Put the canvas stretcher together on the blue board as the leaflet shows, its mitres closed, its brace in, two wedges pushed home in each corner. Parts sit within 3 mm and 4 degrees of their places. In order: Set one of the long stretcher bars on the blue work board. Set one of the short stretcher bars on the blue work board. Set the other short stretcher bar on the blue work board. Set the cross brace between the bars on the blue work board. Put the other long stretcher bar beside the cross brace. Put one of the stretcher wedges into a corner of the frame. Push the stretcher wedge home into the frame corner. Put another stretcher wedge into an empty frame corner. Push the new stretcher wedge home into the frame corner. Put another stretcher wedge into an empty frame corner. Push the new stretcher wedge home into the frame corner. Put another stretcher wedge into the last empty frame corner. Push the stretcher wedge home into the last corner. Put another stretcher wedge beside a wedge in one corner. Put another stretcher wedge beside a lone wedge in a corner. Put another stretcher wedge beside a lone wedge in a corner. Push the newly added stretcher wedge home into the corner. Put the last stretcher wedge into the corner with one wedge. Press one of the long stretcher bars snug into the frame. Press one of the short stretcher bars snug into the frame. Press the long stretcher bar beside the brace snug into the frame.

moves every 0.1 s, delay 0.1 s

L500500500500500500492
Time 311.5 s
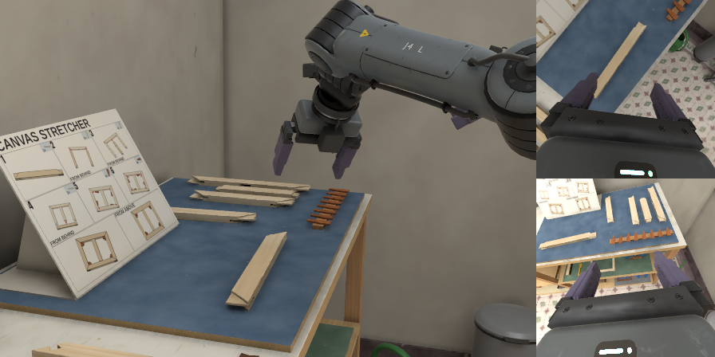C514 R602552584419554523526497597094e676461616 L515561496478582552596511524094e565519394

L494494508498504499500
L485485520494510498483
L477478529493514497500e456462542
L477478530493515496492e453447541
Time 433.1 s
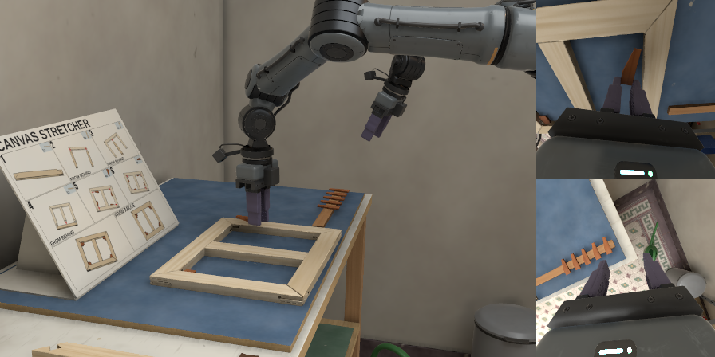C514 R570576662464590523552500585060e663495670 L495606562502600499553500585019e529503506

L496516505
L496516505499501500500
L497512503
L498509502
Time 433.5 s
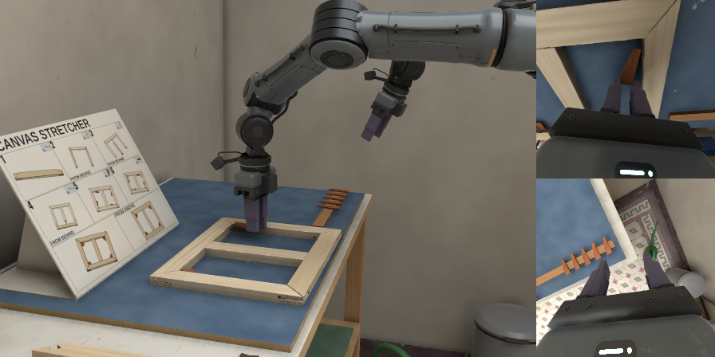C514 R570576662464590523552500585060e663495670 L494611564503600498554500584019e530507511

L498507501
hold
L500501501
hold
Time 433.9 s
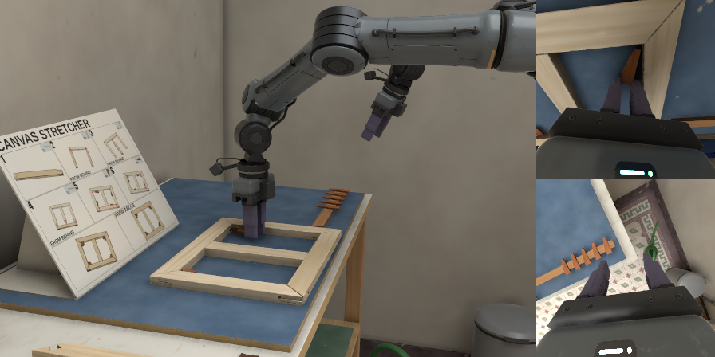C514 R570576662464590523552500585060e663495670 L493614565503600498554500584019e530509512

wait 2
L499499501
L497499501501499500500
L497500501
L497500500
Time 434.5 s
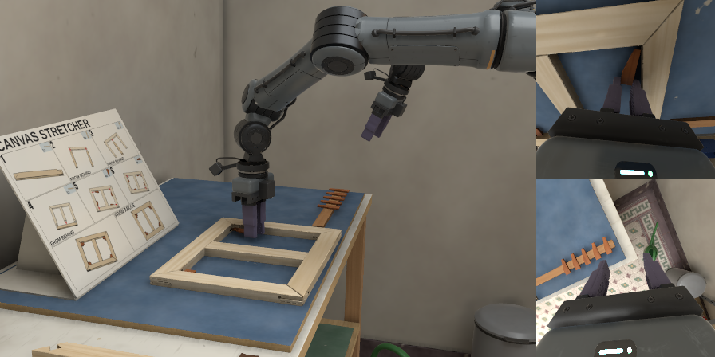C514 R570575662464590523552500585060e663495670 L492613565502600499553500585019e530509513

L498500501
hold
L499501500
hold
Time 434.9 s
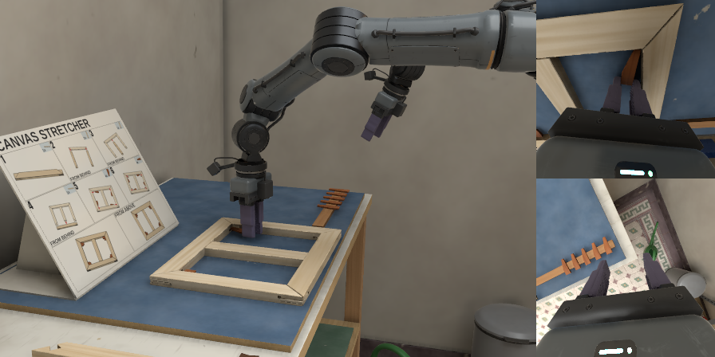C514 R570575662464590523552500585060e663495670 L492614565502600499553499585019e530509513

L499501500
hold
L498500500
L498500500
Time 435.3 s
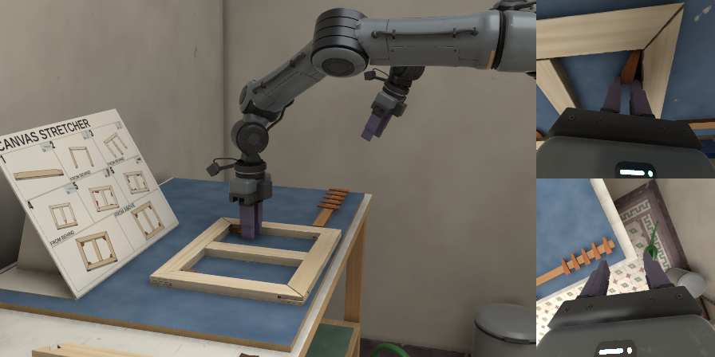C514 R570576662464590523552500585060e663495670 L491614565502600499553500585019e530509514

hold
L499501501
hold
hold
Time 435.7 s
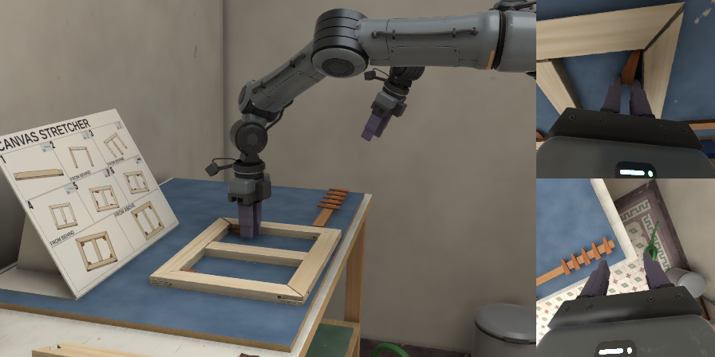C514 R570576662464590523552500585060e663495670 L490614565502600499553500585019e530510514

L499500500
hold
L498501501
L498501501
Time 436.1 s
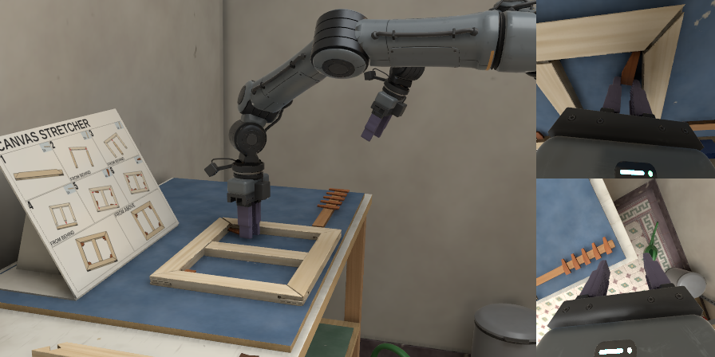C514 R570576662464590523552500585060e663495670 L490614566502600499553500585019e531510515

L498500501
L498500501
L498500500
hold
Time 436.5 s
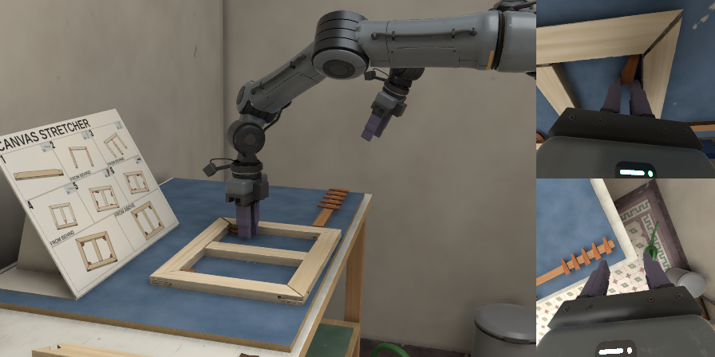C514 R570576662464590523552500585060e663495670 L489614566502600499553500585019e531510516

hold
L500500500
hold
hold
L500500500500500500510
L500500500500500500505
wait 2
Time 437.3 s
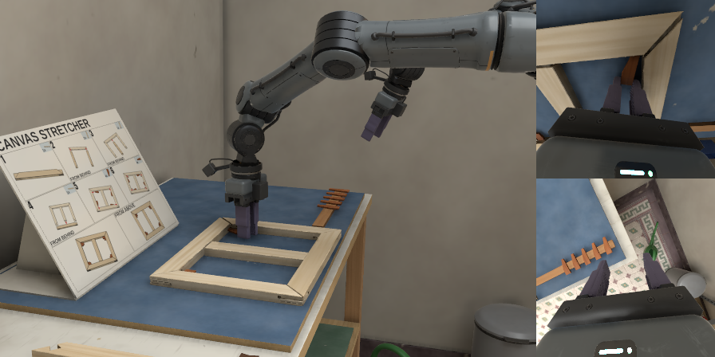C514 R570576662464590523552500585060e663495670 L489614566502600499553500585024e531511516

hold
hold
L502497498
L507491495
L504485492500504501500
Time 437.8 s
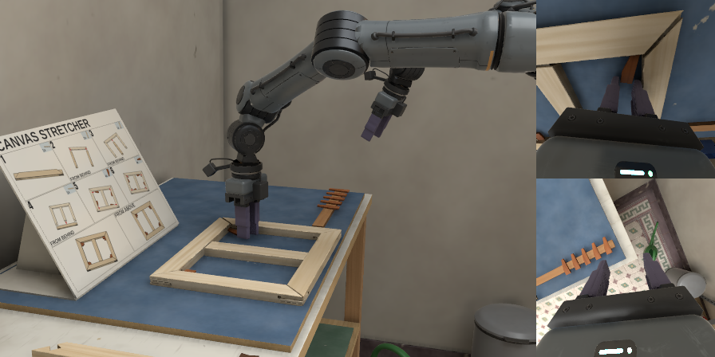C514 R570575662464590523552500585060e663495670 L490613565502600499553500585024e530509513

L496482493501511501500
L488485496501522502540e500493495
L484492499501532503540e500500501
Re501500501 L483498501500538503540e501504504
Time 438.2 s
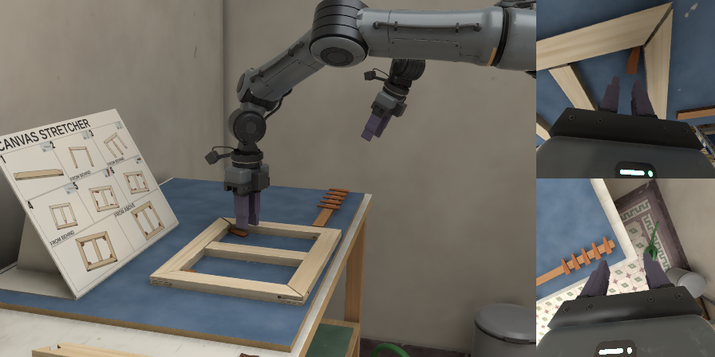C514 R570575662464590523552500585060e663494670 L487607563499600500572501569024e529505510

L481499502500540504540e501504505
L481500500499540504540e501506505
L480497501499540504540e500503505
Re500499500 L482501501499539504540e501505504
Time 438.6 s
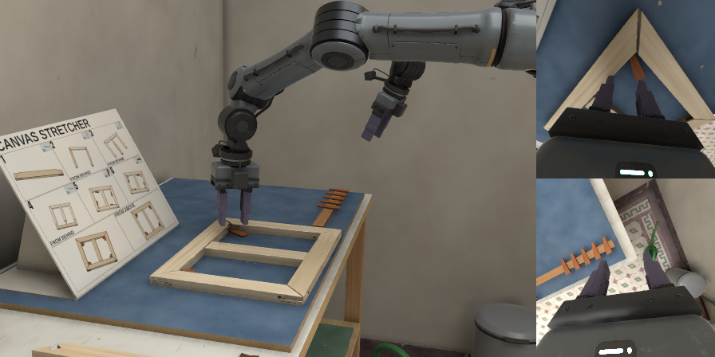C514 R570576662464590523552500585060e663496670 L479606563494600501599506516054e530507513

L484504501499535504533e500507506
L488510501499525504500e501511505
L495518501499512502500e502516506
L500516504e504513508
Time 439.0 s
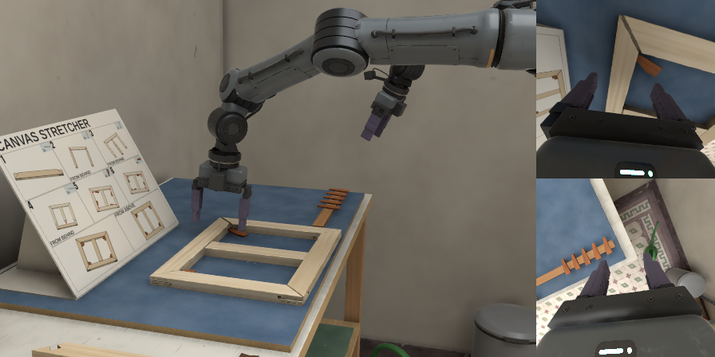C514 R570575662464590523552500585060e663495670 L473609564490599503595511472094e531512515

L503509509
L503502512
L503501510
L504501505
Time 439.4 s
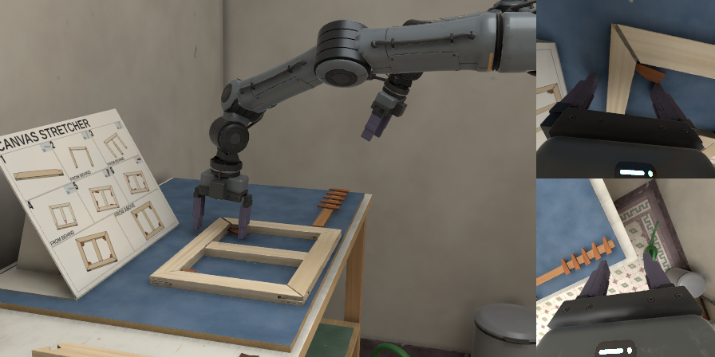C514 R570575662464590523552500585060e663495670 L474613568490599503595511470094e532514519

L505500500
L507500497
L508500495
L508500499
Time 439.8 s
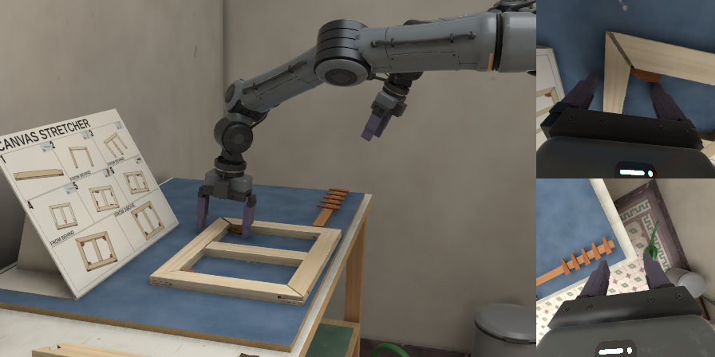C514 R570575662464590523552500585060e663495670 L476613567489599503595511471094e531513516

L505499505
L503499510
L503500511
L503501508
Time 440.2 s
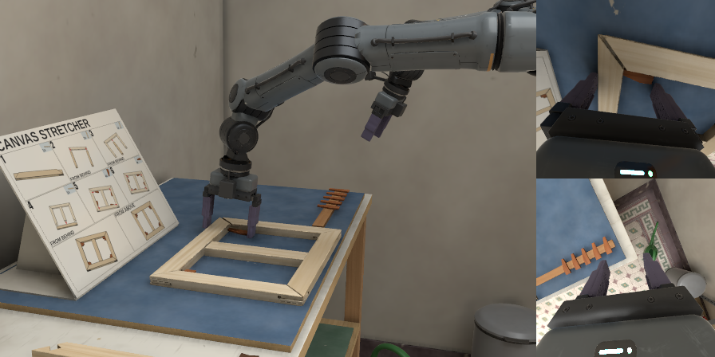C514 R570576662464590523552500585060e663495670 L478613569490599503595511471094e531513517

hold
hold
hold
hold
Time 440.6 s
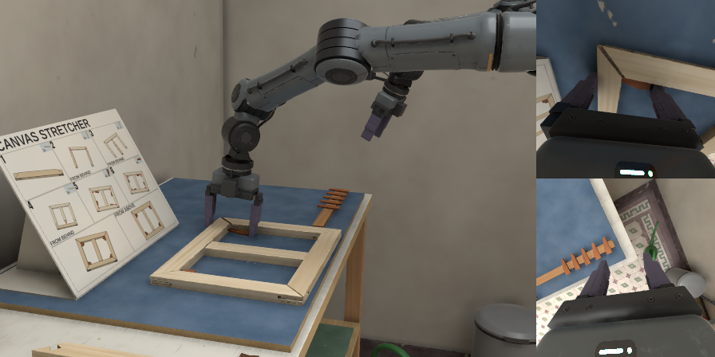C514 R570576662464590523552500585060e663495670 L479613571490599503595511471094e532513519

L498500500500500500496
L497500500
L497501500500499500495
L498501501
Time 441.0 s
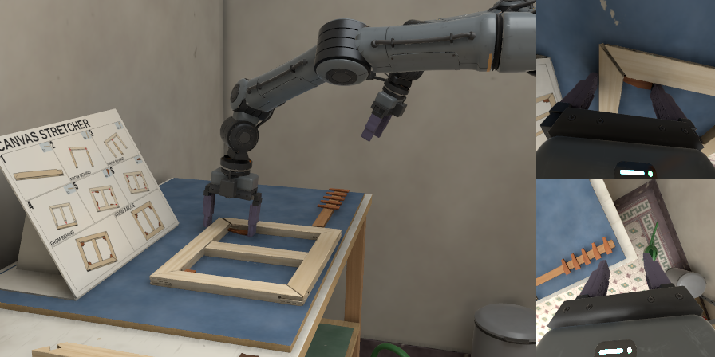C514 R570576662464590523552500585060e663495670 L478613571490599503595511471094e532514519

L499500501500500499496
hold
hold
L500500500500500500495
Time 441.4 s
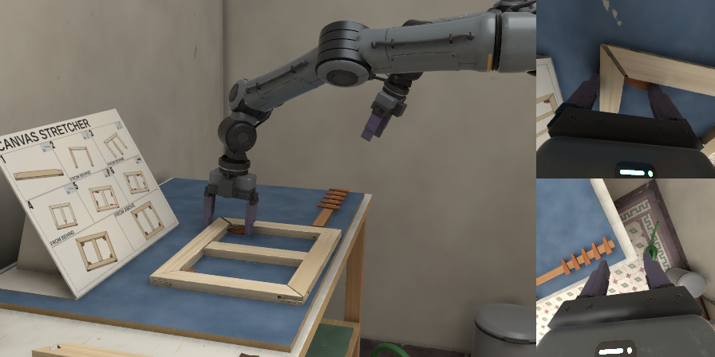C514 R570575662464590523552500585060e663495670 L478613571490600503595510471086e533514521

hold
L500501500500500500496
hold
hold
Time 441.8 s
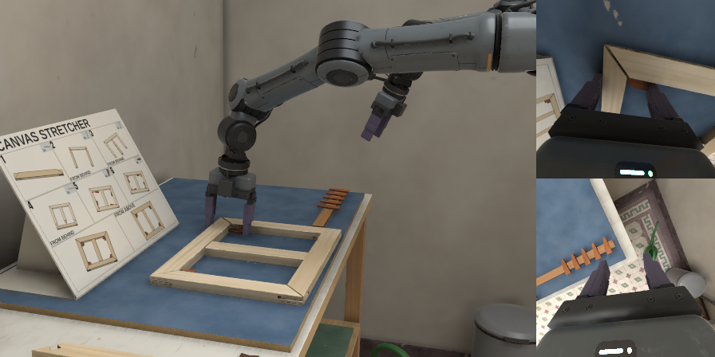C514 R570576662464590523552500585060e663495670 L478613572490599503595510471077e533514521

L500500500500500500494
hold
hold
hold
